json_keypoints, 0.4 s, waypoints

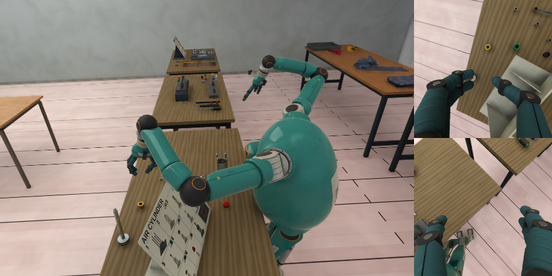R 329 -422 343, 41 -8 -91, -18 -98 1, 126, tips 0 -75 146, 12 74 147, -12 74 147. L 496 415 292, 30 1 -95, -70 -67 -23, 31, tips 0 24 145, 12 -23 146, -12 -24 147. Base. Camera -157 1036 940, 42 -75 -51, -88 -47 -3
{"right": {"points": [279.6, -412.0, 452.1, 342.6, -349.9, 342.9, 316.1, -493.6, 343.7], "thumb": [0.0, -74.9, 145.6], "index": [11.5, 73.7, 146.7], "middle": [-11.5, 73.7, 146.7]}, "left": {"points": [460.5, 413.5, 406.9, 478.5, 398.1, 286.6, 514.1, 432.2, 298.2], "thumb": [0.0, 24.2, 144.9], "index": [11.5, -23.3, 146.3], "middle": [-11.5, -23.8, 146.5]}, "base": [0.0, 0.0, 0.000]}

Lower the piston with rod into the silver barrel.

{"right": {"points": [280.1, -412.0, 452.0, 342.9, -350.0, 342.7, 316.4, -493.7, 343.7], "index": [11.5, 73.6, 146.8], "middle": [-11.5, 73.6, 146.8]}, "left": {"points": [535.6, 549.9, 349.7, 517.8, 531.8, 229.6, 551.5, 571.4, 229.9], "thumb": [0.0, 25.0, 144.9], "index": [11.5, -24.2, 146.7], "middle": [-11.5, -24.2, 146.7]}}
